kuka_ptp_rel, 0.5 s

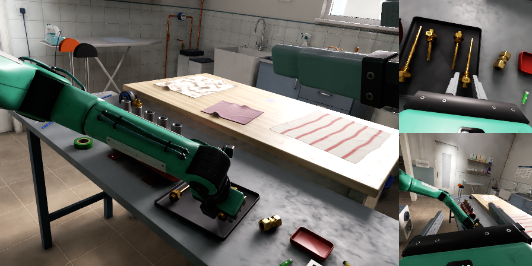R joints 37 25 -14 128 -88 65 -36, 481 -52 1282, 15 99 -7, 94 -12 33, 110. L joints 57 37 -82 90 29 -71 83, 684 229 832, 52 19 -83, 32 -95 -1, 30. Torso joints 715. Camera 247 -172 1291, 58 71 -40, 80 -60 11

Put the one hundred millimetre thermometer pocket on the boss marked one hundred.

R: PTP_REL {A1 0.03, A2 -0.01, A3 -0.02, A4 -0.05, A5 0.01, A6 0.01, A7 -0.02}
L: PTP_REL {A1 12.07, A2 6.82, A3 -1.53, A4 9.34, A5 11.90, A6 -10.39, A7 -20.32}
L: GRIP(0.0)
